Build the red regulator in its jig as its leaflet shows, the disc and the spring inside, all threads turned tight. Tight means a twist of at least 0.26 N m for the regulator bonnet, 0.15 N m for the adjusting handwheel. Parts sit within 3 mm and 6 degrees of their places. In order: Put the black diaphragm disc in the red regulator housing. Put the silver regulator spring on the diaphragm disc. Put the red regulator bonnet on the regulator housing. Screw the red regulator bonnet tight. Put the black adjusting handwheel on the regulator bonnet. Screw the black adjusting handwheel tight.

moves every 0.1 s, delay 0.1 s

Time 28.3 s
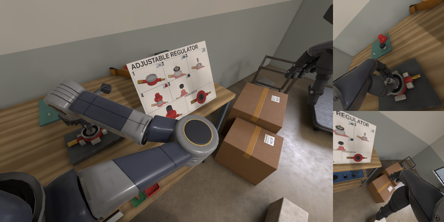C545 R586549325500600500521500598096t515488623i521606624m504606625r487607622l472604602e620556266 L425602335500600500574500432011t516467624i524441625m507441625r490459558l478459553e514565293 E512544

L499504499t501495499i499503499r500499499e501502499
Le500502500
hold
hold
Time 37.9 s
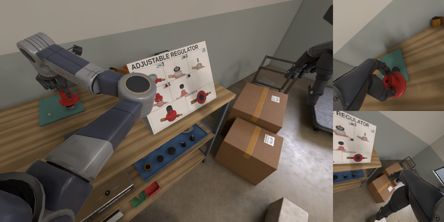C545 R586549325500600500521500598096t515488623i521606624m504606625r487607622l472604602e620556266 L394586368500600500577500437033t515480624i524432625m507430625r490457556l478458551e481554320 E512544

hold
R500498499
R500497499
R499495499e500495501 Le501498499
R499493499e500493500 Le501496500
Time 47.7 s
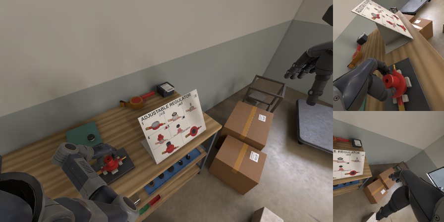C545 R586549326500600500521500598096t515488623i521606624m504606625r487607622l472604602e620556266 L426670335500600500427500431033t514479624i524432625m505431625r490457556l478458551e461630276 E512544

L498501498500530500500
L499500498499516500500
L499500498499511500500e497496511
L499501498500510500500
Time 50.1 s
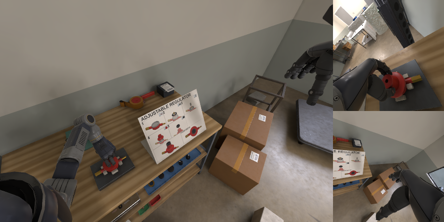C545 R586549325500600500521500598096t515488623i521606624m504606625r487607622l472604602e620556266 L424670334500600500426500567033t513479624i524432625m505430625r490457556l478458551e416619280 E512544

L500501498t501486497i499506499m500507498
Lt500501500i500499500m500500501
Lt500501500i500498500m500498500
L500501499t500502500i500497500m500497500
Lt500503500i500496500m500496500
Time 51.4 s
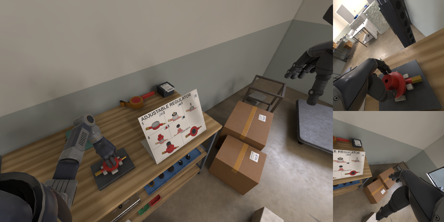C545 R586549325500600500521500598096t515488623i521606624m504606625r487607622l472604602e620556265 L425671334500600500415500553048t515485624i524422625m506422625r490459563l478461558e418622276 E512544

L500499499500448500500r500500502l501500501
L500499499500448500500
L501499500500448500500r500501501
L501500500500448501500
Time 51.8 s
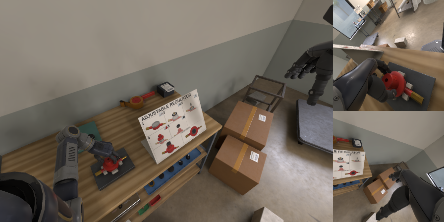C545 R586549325500600500521500598096t515488623i521606624m504606625r487607622l472604602e620556266 L425671334500600499403500476048t515485624i524422625m506422625r490459565l479461559e431631262 E512544

L501500500500448501500
L501499500501448500500
L500499500501448500500
L500499500500448501500
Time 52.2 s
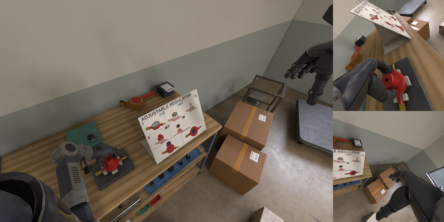C545 R586549326500600500521500598096t515488623i521606624m504606625r487607622l472604602e620556266 L425671335500600500451500413048t515485624i524422625m506422625r490460566l479461559e451635249 E512544

L500500500500449501500
L500500500500453501500e528495482
L501500501500457500500
L500500501500459500500
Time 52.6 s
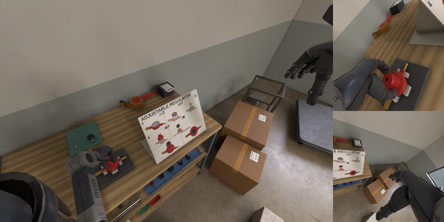C545 R586549326500600500521500598096t515488623i521606624m504606625r487607622l472604602e620556266 L424670335500600499525499403048t515485624i524422625m506422625r490460566l479461559e464633241 E512544

L501500501500461501500
L500500500500460501500
L499500500500459500500
L499500500500458500500
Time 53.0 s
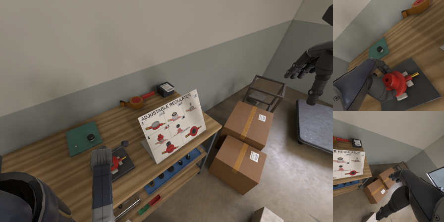C545 R586549326500600500521500598096t515488623i521606624m504606625r487607622l472604602e620556266 L425670335500600500576500436048t515485624i524422625m506422625r490460566l479461559e458634243 E512544

L498501499499456500500
L497501498499452500500
L497500499499452500500e453490555
L499498500499468500500
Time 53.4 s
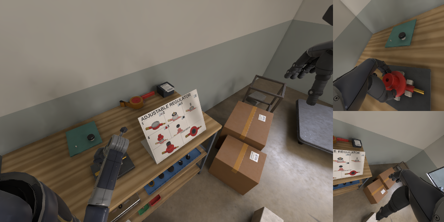C545 R586549326500600500521500598096t515488623i521606624m504606625r487607622l472604602e620556266 L424671335500600501600500500048t515485624i524422625m506422625r490460566l479461559e437633261 E512544

L500498499499488500500
hold
hold
hold
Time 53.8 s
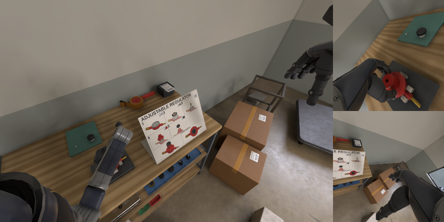C545 R586549325500600500521500598096t515488623i521606624m504606625r487607622l472604602e620556266 L424670335499600500598501519048t515485624i524422625m506422625r490460566l479461559e435632264 E512544

hold
Lt500495500i500505500m500505500
hold
Lm500505500
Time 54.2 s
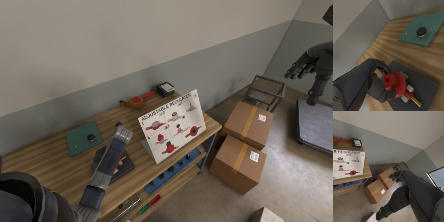C545 R586549325500600500521500598096t515488623i521606624m504606625r487607622l472604602e620556266 L424670335500600500598500519043t515483624i524424625m506424625r490460566l479461559e435632264 E512544

Lt500501500i500504500m500505500
Li500504500m500505500
Lm500502500
Li500499500
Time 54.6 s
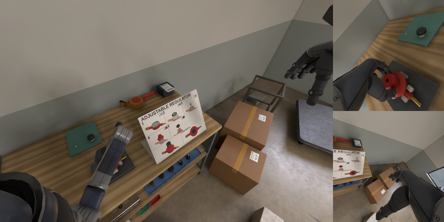C545 R586549325500600500521500598096t515488623i521606624m504606625r487607622l472604602e620556266 L424670335500600500598500519038t515483624i524429625m506429626r490460566l479461559e435632264 E512544

Lt501489499i499503500m500505499r500500499
Lt502481497i499507499m500509497r500500497l500500497
Lt501486498i499506499m500507498
L499500499500510500500t501484497i499507498m500509497r500500497
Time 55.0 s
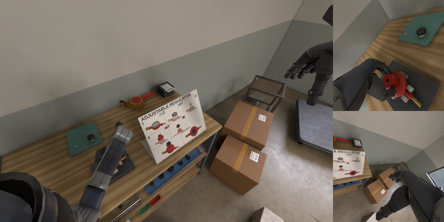C545 R586549325500600500521500598096t515488623i521606624m504606625r487607622l472604602e620556266 L424670335500600500598500519035t515480624i524430625m506430625r490460563l479461557e435632264 E512544

L499501499500531499500t502482496i499509498m499510496r500500497l501499498
L501500499500546499500t501478495i499510498m499511496l501499498
L502500499500547500500t501475493i499511497m500512496r500500497l501499498
L502500500501545500500t500472492i499513496m500513495r500500497l500500498
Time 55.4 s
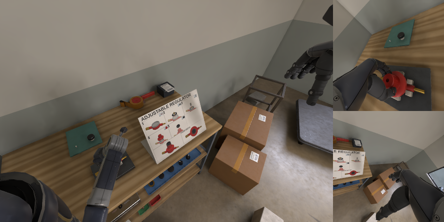C545 R586549325500600500521500598096t515488623i521606624m504606625r487607622l472604602e620556266 L425671335501600499593499462034t516479624i524429625m505431625r490460560l479460555e450635248 E512544

L502500500501543500500t500472491i498515496m500514495l500500498
L501500499501542501500r500499498l500500498
L501500498501541500500r500499498l500499498
L501500498501541500500
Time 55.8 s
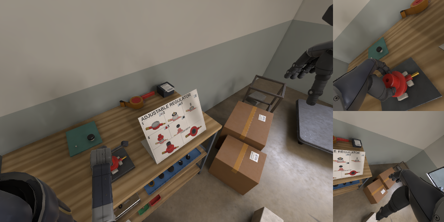C545 R586549326500600500521500598096t515488623i521606624m504606625r487607622l472604602e620556266 L425671335500600499551499414033t516478624i523429625m505430625r490459558l479460552e464633241 E512544

L500500499501541500500
L500500498500544499500i499515496r499499499l500499499
L500500498500548499500t499478494i499512497m501512496
L500500498500551500500t499480495i499511497r500498499
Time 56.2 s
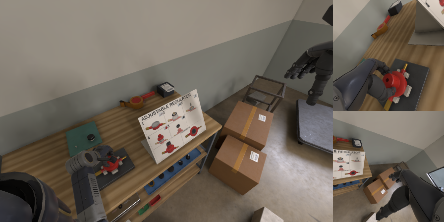C545 R586549326500600500521500598096t515488623i521606624m504606625r487607622l472604602e620556266 L425671335500600500486500401033t516478624i524430625m505430625r490459556l478458551e457634246 E512544

L500500498500553500500t499478494i499512497
L500500498500553499500t500479495i499511498m500512496e449497526
L499500497500553499500t501475493i498512497m500513495r499499500
L499500497500553500500t501474493
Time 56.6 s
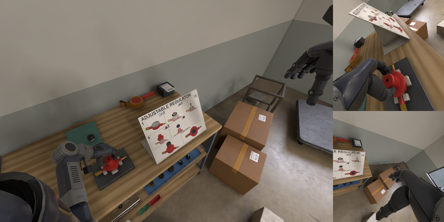C545 R586549326500600500521500598096t515488623i521606624m504606625r487607622l472604602e620556266 L425671335500600500418500442034t514479624i524430625m506430625r490457556l478458551e436633257 E512544

L499500498500552500500t501472492i498514497m500515495
L499500498500552500500i499514496
L499500498500553500500
L498501498499553500500
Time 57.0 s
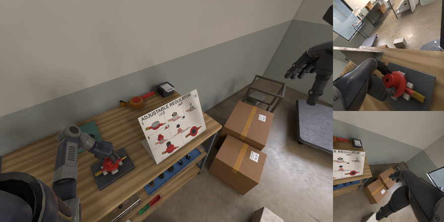C545 R586549325500600500521500598096t515488623i521606624m504606625r487607622l472604602e620556266 L425671334500600500402500520033t513479624i524431625m507430625r490457556l478458551e420625271 E512544

L498500499500551500500t503472491m499515494
L499500499500536500500
hold
L499500498500503500500t503475493i498511497m500513495
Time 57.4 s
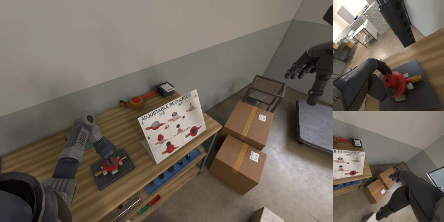C545 R586549325500600500521500598096t515488623i521606624m504606625r487607622l472604602e620556265 L424671334500600499425500567033t514479624i525431625m506430625r490457556l478458551e416619281 E512544

Lt503472492i497513497m500514495
Lm500515495
Lt503475493i498512497m500513495
Lt501488498i500506499m500506498
Lt500501500i501500500m500499500
Lt500502500i500498500m500498500
Lt500503500i500497500m500497500
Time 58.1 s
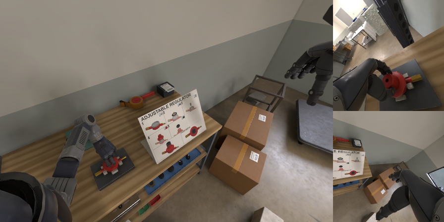C545 R586549325500600500521500598096t515488623i521606624m504606625r487607622l472604602e620556266 L424671334500600499426501567036t513481624i525430625m505429625r490457556l478458551e416619281 E512544

Lt500503500i500496500m500497500
Lt501505500i500494500m500494500r500501502l500501501
Lt501503500m501495500r500500504l501502505
Lr500501504l500502504
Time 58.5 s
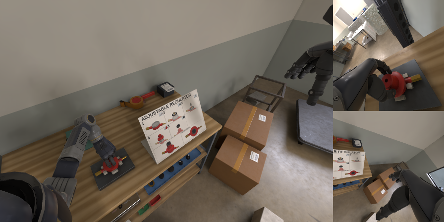C545 R586549325500600500521500598096t515488623i521606624m504606625r487607622l472604602e620556266 L424671334500600499426501567045t514485624i524424625m505424625r490458557l478459551e416619281 E512544

Lt501500500r500502506l501502504
L500499499500499500500r500501504l500501504
L501499499500484501500r500500503l501500504e499504491
L501500499501462501500r500500502
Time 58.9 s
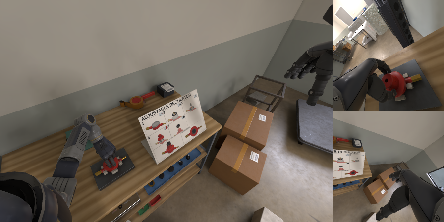C545 R586549325500600500521500598096t515488623i521606624m504606625r487607622l472604602e620556266 L424671334500600499423500564048t514485624i524422625m506422625r490459563l478461557e416620279 E512544

L500500499501450500500r500500502
L501499498500448499500l500500501
L501499498500448500500r500501501
L501499500500448501500
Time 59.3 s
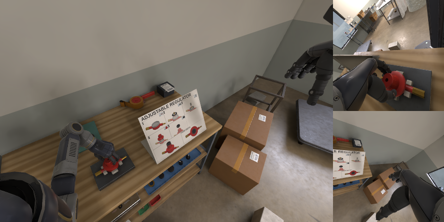C545 R586549325500600500521500598096t515488623i521606624m504606625r487607622l472604602e620556266 L425671334500600500400500494048t515485624i524422625m506421625r490459565l479461559e426629265 E512544

L501499500500448500500r500501501
L501500500500448500500
L500500500500448501500
L500499500500448501500
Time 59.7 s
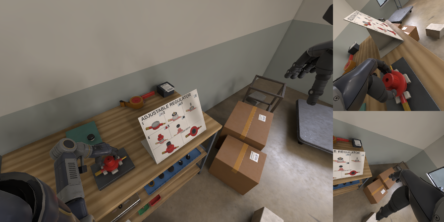C545 R586549326500600500521500598096t515488623i521606624m504606625r487607622l472604602e620556266 L425671335500600499436500423048t515485624i524422625m506421625r490460566l478461559e446635252 E512544

L501499499500448500500
L501500500500450501500
L500500500500453501500e530494483
L501500500500456501500
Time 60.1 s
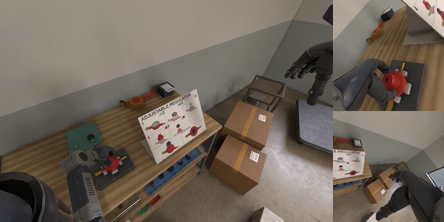C545 R586549326500600500521500598096t515488623i521606624m504606625r487607622l472604602e620556266 L425671335500600499509499400048t515485624i524422625m506421625r490460566l478461559e463633243 E512544

L500500501500458501500
L501500501500460501500
L500501500500460500500
L499500500500459500500
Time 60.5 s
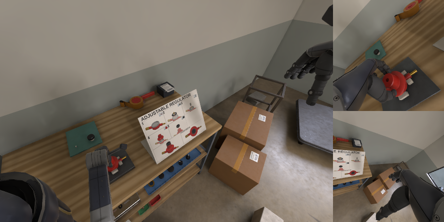C545 R586549326500600500521500598096t515488623i521606624m504606625r487607622l472604602e620556266 L425671335501600500568499426048t515485624i524422625m506421625r490460566l478461559e462633242 E512544

L499500500500457500500
L498501499499455500500
L497501498499452500500
L497499499499454501500e454489554
